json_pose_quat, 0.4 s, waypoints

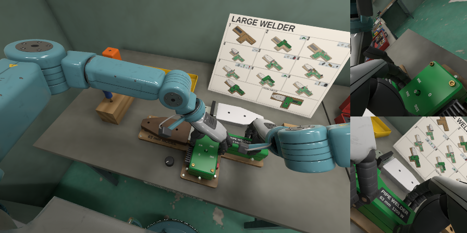R 452 -143 825, 0 0 -100, 100 0 0, 37, tips 15 20 124, 24 72 125, 6 72 125. L 407 -15 826, 0 0 -100, 0 100 0, 67, tips 16 -5 125, 24 -87 125, 6 -87 125. Base. Head 16 53. Camera 176 20 1265, 57 16 -80, 28 -96 0
{"right": {"position": [0.452, -0.143, 0.825], "rotation": [0.003, -0.708, -0.707, 0.000], "gripper": 0.037, "thumb": [0.015, 0.020, 0.124], "index": [0.024, 0.072, 0.125], "middle": [0.006, 0.072, 0.125]}, "left": {"position": [0.407, -0.015, 0.826], "rotation": [0.001, 0.001, 1.000, -0.001], "gripper": 0.067, "thumb": [0.016, -0.005, 0.125], "index": [0.024, -0.087, 0.125], "middle": [0.006, -0.087, 0.125]}, "base": [0.000, 0.000, 0.000], "head": [0.280, 0.932]}

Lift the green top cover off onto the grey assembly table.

{"right": {"position": [0.452, -0.145, 0.870], "rotation": [0.003, -0.707, -0.707, 0.000], "gripper": 0.022, "thumb": [0.019, 0.062, 0.107], "index": [0.021, 0.049, 0.119], "middle": [0.005, 0.050, 0.116]}, "left": {"position": [0.408, -0.018, 0.871], "gripper": 0.052, "thumb": [0.018, -0.051, 0.115], "index": [0.022, -0.062, 0.122], "middle": [0.006, -0.063, 0.120]}, "head": [0.282, 0.930]}
